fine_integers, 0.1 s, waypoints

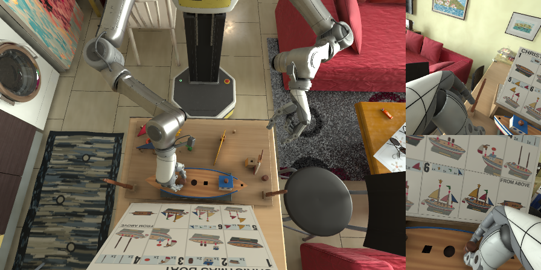R 840 -66 1002, 12 35 -93, 94 -33 0, 8, tips 16 34 133, 17 66 135, 7 49 68, -11 46 60. L 692 249 1125, 49 -59 -64, -77 -64 0, 29, tips 14 -20 134, 16 -83 136, 6 -47 80, -11 -43 71. Base. Camera 931 9 1767, -33 0 -94, -2 100 0
83996,-6618,100227,-23600,-16668,-4444,759,1586,3371,13335,1684,6598,13495,690,4902,6751,-1075,4624,6010,69231,24941,112473,23175,-10836,10848,2868,1352,-1997,13441,1622,-8284,13563,623,-4686,8021,-1085,-4335,7146,0,0,0

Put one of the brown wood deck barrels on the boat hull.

83996,-6618,99427,-23617,-16658,-4409,0,1939,7089,11631,2418,2845,11567,681,4871,6815,-1072,4605,6032,69293,24889,112444,23185,-10881,10848,2923,1345,-2001,13444,1567,-8337,13539,618,-4690,8034,-1098,-4300,7109,-26,8,-1
